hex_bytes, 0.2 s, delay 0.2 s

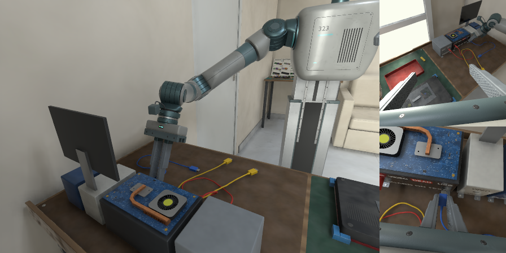R -119 340 477, -24 89 -38, -84 0 54, 19. L 480 -6 425, -72 64 -27, -44 -12 89, 128. Base. Camera 400, -2 36 93, 100 5 0

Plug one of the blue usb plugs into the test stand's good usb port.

83A800817800800800FFB800800800800800800000800800800
